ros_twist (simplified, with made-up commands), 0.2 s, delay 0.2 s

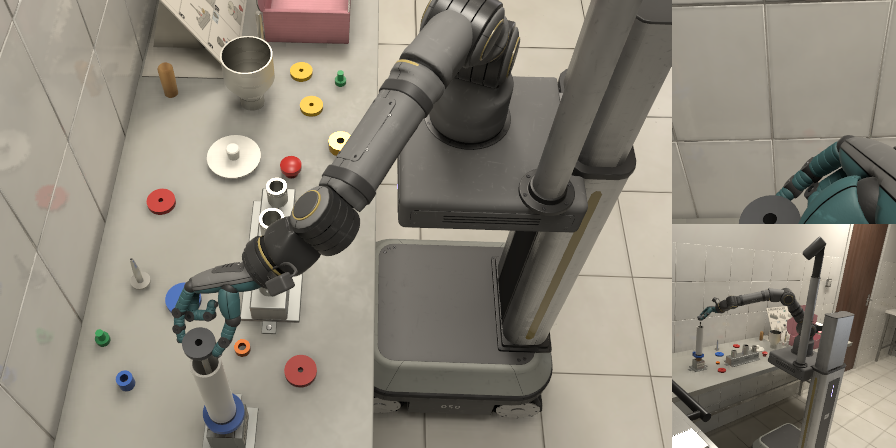R 430 522 328, 25 68 -69, 94 -34 0, 23, tips 13 14 104, 13 61 105, 5 38 53. Base. Camera 245 921 1214, 3 -54 -84, -100 -4 0

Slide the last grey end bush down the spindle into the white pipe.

twist: {linear: {x: 0.001, y: 0.000, z: -0.028}, angular: {x: 0.00, y: 0.00, z: 0.00}}
gripper: {position: 0.007}
thumb: {thumb_x: 0.000, thumb_y: 0.000, thumb_z: 0.000}
index: {index_x: 0.000, index_y: 0.000, index_z: 0.000}
middle: {middle_x: 0.000, middle_y: 0.000, middle_z: 0.000}
cmd_vel: {linear: {x: 0.000, y: 0.000}, angular: {z: 0.00}}
